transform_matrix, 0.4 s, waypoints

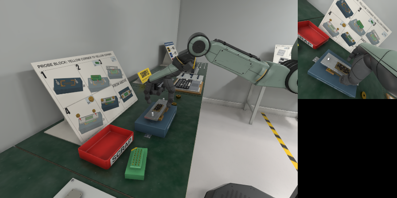R 517 235 95, 0 -1 -100, 96 29 0, 44, tips 20 12 149, 19 99 150, 8 52 89, -13 48 80. Camera 206 703 353, 56 -72 -40, -78 -62 3
matrix: -0.288 0.958 -0.001 0.517 0.958 0.288 -0.006 0.235 -0.006 -0.003 -1.000 0.095; gripper: 0.044; thumb: 0.020 0.012 0.149; index: 0.019 0.099 0.150; middle: 0.008 0.052 0.089; ring: -0.013 0.048 0.080

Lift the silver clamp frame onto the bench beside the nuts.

matrix: -0.290 0.957 -0.001 0.517 0.957 0.290 -0.001 0.235 -0.001 -0.001 -1.000 0.090; gripper: 0.042; thumb: 0.020 0.015 0.149; index: 0.019 0.097 0.150
